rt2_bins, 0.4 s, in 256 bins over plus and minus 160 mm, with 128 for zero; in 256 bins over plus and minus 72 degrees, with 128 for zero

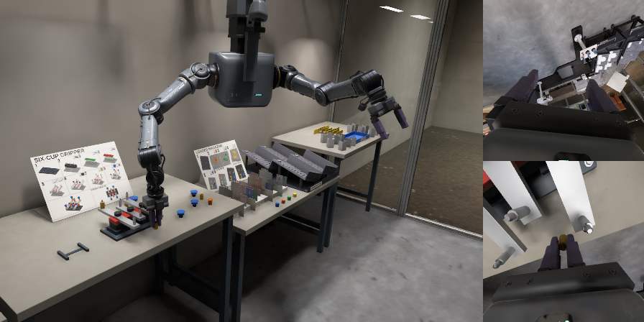R 461 -535 915, 1 -1 -100, -28 96 -2, 17. L 807 307 1357, 43 36 -83, -9 93 36, 94. Base. Camera 1877 -743 1658, -88 36 -31, 36 93 5

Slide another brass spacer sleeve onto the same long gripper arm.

0 130 100 177 120 124 149 254 128 128 128 128 128 128 0 128 128 128
